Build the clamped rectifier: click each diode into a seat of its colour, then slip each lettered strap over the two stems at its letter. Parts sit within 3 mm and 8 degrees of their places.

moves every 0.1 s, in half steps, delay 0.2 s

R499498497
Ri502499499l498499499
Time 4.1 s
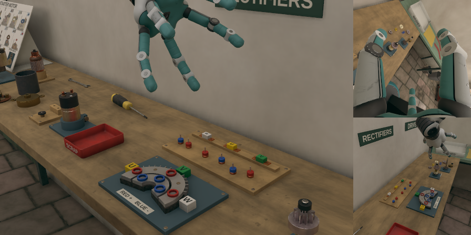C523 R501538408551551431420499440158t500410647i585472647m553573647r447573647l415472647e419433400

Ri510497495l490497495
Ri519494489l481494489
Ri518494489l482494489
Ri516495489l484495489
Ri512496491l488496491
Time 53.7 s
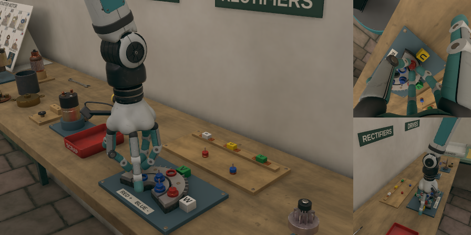C523 R468606441500600500590500543020t500482646i608465634m511514647r489514646l397466638e439449415

Rl495498495
R501496498l495498495
R501498498
hold
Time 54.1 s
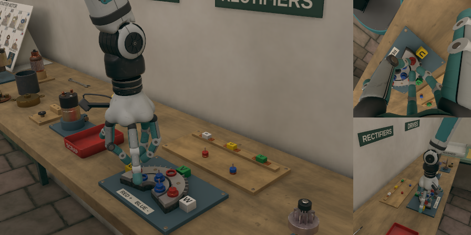C523 R467602441500600500590500543021t500482646i612463630m511515647r489515646l392465633e437447413

Rt500508500m495493500r505493500
hold
Rt500507500
hold
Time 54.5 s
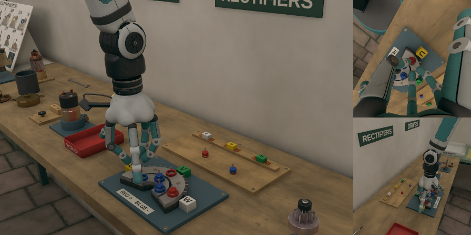C523 R468602441500600500590500543021t500482646i612463630m510515647r489515646l388463630e437447413

hold
hold
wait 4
R499508497
R499520497
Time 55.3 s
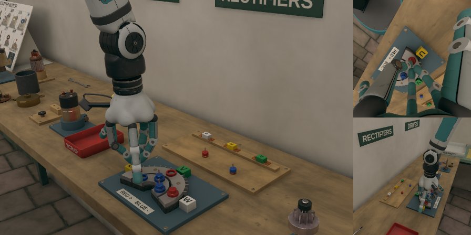C523 R468602441500600500590500543006t500490647i612463630m507509647r493508647l388463629e437447413

R499524497
R499522497
R500522496
R500528496m498501500r502501501
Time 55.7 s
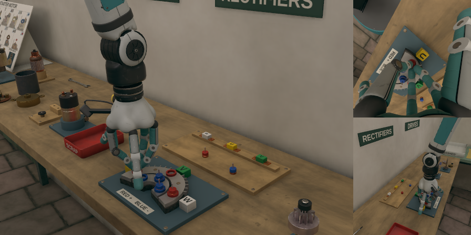C523 R468606441500600500590500543005t500490646i612463630m507508647r493508646l388463629e439449415

R499528497t500500501m497501500r503502501
R499524497m496502501r504503502
R499510497t500500502m496503500
R499492497t500500502m495503500r505504502
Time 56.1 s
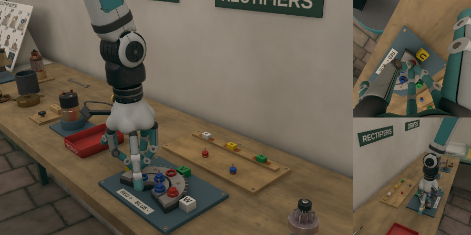C523 R468606441501600500590499543004t500490646i612463630m507508646r493507646l388463629e439450415

R499476497
R499464497t500500498m500499499r500499498
R499468497t500500498
R499480497t500500499
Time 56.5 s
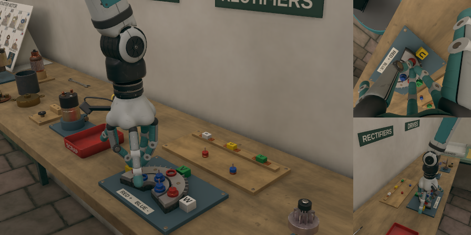C523 R468604441500600500590500543008t500490648i612463630m506511648r494511649l388463629e438448414

Rr501499499
hold
hold
R506496501500502500500t500496500m501503500r499503500
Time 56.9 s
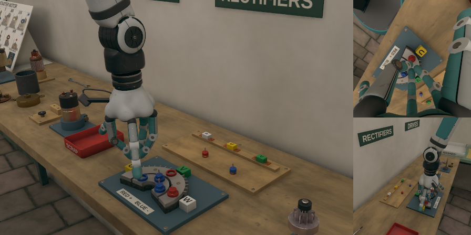C523 R468600441500600500590500543006t500490647i612463630m507509647r493508647l388463629e435445412

R517496506500504500500t500493500m503505500r497506500
R536496518500508500500t500491500m504507500r496508500
R553498528500512500500r496506500
R570498539500518500500t500496500
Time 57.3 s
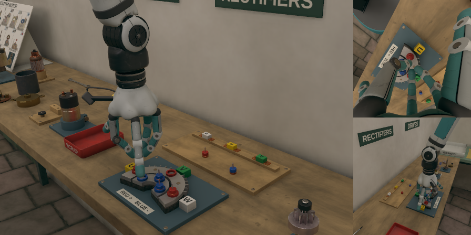C523 R469599442500600500591500542010t500487647i612463630m508511647r492510647l388463629e436445412

R581500544500522500500
R586500547500524500500m501501500
R586502547501524498500
R583506545503522499500
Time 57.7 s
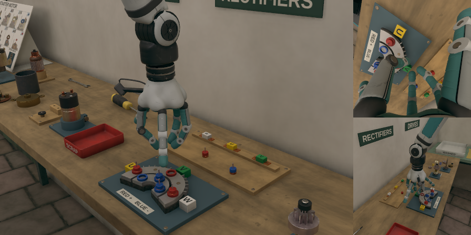C523 R486600451500600499596501528024t500480647i612463630m511516647r488516647l388463629e442451415

R574514541503520499500
R555522529501514498500
R534526517500508500500
R514520507500504500500
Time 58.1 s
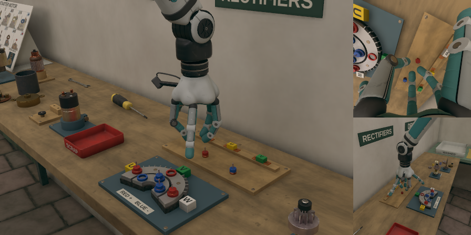C523 R503602461500600500599500512024t500480647i612463629m512516647r488516647l388463629e450462419

R504512500501502498500
hold
hold
hold
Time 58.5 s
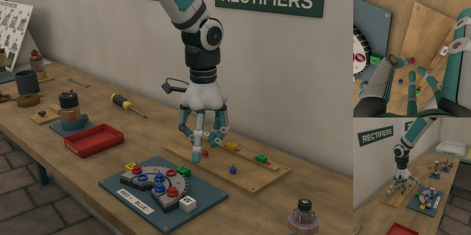C523 R506606463500600499600500510024t500480647i612463629m512516647r488516647l388463629e453467421

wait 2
R498508499
R498520499
R499526497
R499524497
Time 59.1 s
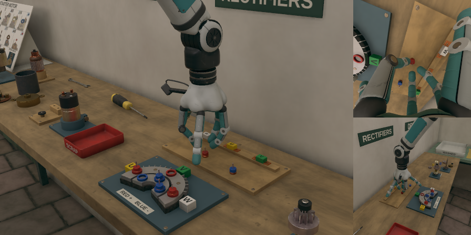C523 R506608463500600500600500510024t500480647i612463629m512516647r488516647l388463629e453468421

R499516497
R499510497
R499506497
hold
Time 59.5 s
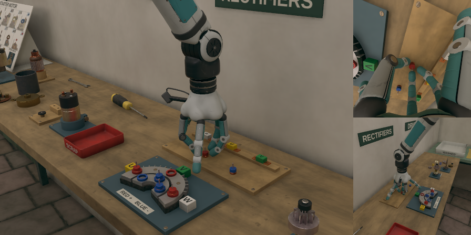C523 R506612463500600500600500510024t500480647i612463629m512516647r488516647l388463629e455471422

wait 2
Rt500504500m498497500r502497500
Rt500505500m497496500r503496500
Rt500505500m497496500r503496500
Rt500505500m497495500r503495500
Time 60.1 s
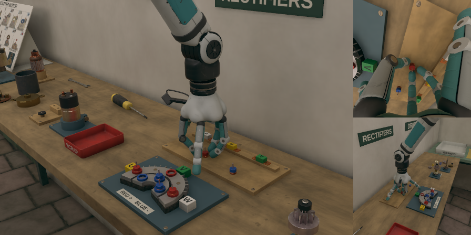C523 R506613463500600500600500510023t500481647i612463629m512516647r488516647l388463629e455472423

Rt500505500m497495500r503495500
Rt500502500m497495500r503495500
Rt500503498m498497498r502497498
Rt500507495i498501502m496495495r504496495l504501504
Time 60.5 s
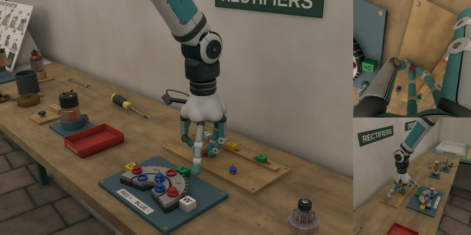C523 R506613463500600500600500510013t500486647i612463629m509512648r491512648l388463629e455472423

Rt500511493i494502505m495494494r505494494l506502505
Rt500510494l506502505
R501492498i494502505l506502505
R501482498t500508496i494502505l506502505
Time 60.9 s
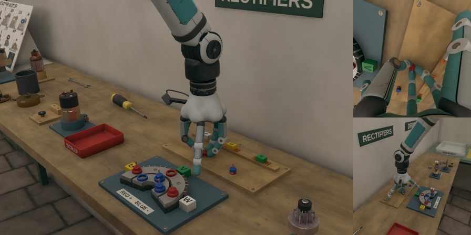C523 R506613463500600500600500510011t500487646i611464631m508511647r492511646l390464632e455472423

R498468495i494502505l506502504
R492454489500502500500i494502504l506502504
R481446475500506500500i494502504l506502504
R468446453500510500500i495502503l506502504
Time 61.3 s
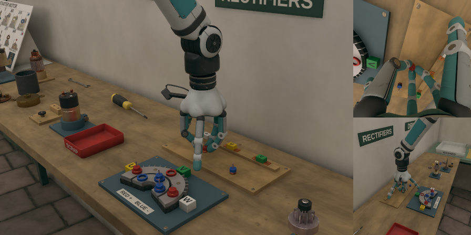C523 R506609462500600500600500510011t500487646i603466638m508511646r492511646l399467638e454470422

R456458436500512500500i494502503l507502504
R447478427500514500500
R445494426499514502500i495502503l504502502
R448502430499514502500i495502503l503502502
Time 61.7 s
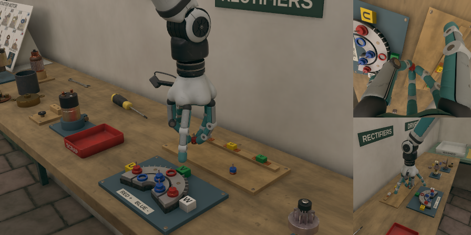C523 R498599452500600500600500502011t500487646i595469642m508511646r492511646l406469643e448457415

R456508440500510500500
R468514455500506500500
R482514473
R492510489
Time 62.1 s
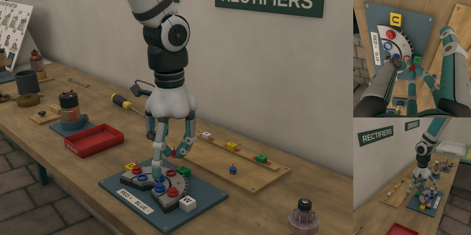C523 R488600439500600500600500493011t500487646i590471645m508511646r492511646l409471645e444450409

R497506496
hold
hold
hold
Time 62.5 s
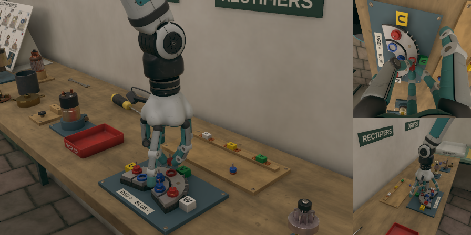C523 R486602437500600500600500493011t500487646i590471645m508511646r492511646l410471645e445451409

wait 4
R500506500
R498514499
R499518497
R499516497
R499512497
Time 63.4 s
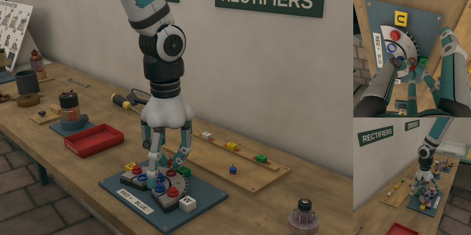C523 R486604437500600500600500493011t500487646i590471645m508511646r492511646l410471645e446452410

R499508497
R499504497
R499502497
R499502497t500509495r505495497
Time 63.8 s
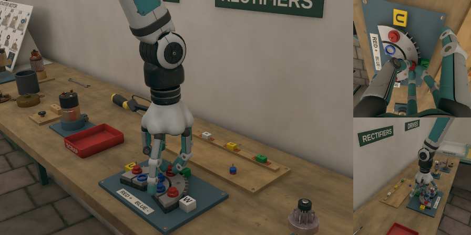C523 R486607437500600500600500493011t500487646i590471645m508511646r492511646l410471645e448454411

hold
hold
hold
hold
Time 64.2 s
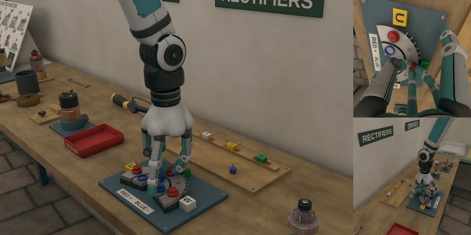C523 R486608437500600500600500493011t500487646i590471645m508511646r492511647l410471645e448454411

Rt500504498m498497498r502497498
Rt500499500m500499500r500499500
Rm500501500r500501500
Rm500501500r500501500
Rt500500499m500501500r499501500
Rt500499500m501501500r499501500
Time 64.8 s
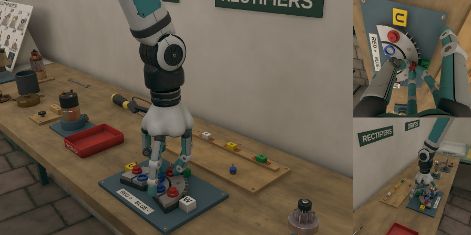C523 R486608437500600500600500493013t500486647i590471645m509511647r492511647l410471645e448454411

Rt500496500m502503500r498503500
Rt500497500
Ri508497496m501502500l493497496
Ri513496492l487496492
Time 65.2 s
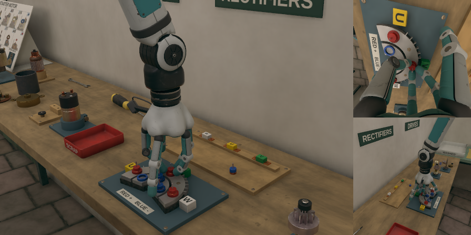C523 R486608437500600500600500493016t500484647i590471645m510513647r491513647l410471645e448454411

R500492500i516495489l484494489
R500484500i514495490l485495489
R499476497i511496491l489496491
R500472496i507497494
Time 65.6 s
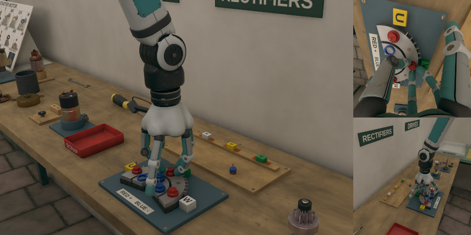C523 R486607437500600500600500493021t500482646i600468639m511515647r489515647l399467639e448454411

R499478497i504499496l497499497
R499488497
Rl499500499
R501498498
